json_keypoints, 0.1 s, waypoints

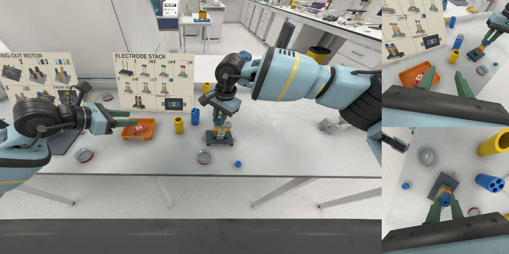R 533 -112 129, 1 -1 -100, 73 68 0, 22. L 496 217 180, 57 -59 -57, -72 -70 0, 48. Base. Head 0 49. Camera 173 0 500, 66 0 -75, 0 -100 0
{"right": {"points": [532.1, -111.4, 249.1, 517.7, -126.6, 129.1, 548.4, -97.7, 129.2]}, "left": {"points": [427.5, 287.9, 248.7, 472.2, 193.8, 180.1, 520.7, 241.1, 180.3]}, "base": [0.0, 0.0, 0.000], "head": [0.000, 0.849]}

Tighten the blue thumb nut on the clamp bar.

{"right": {"points": [532.3, -111.4, 249.2, 524.0, -114.5, 129.1, 543.3, -108.7, 129.3]}, "left": {"points": [427.6, 288.6, 248.8, 472.3, 194.5, 180.3, 520.8, 241.8, 180.4]}, "base": [0.0, 0.2, 0.000], "head": [-0.004, 0.845]}
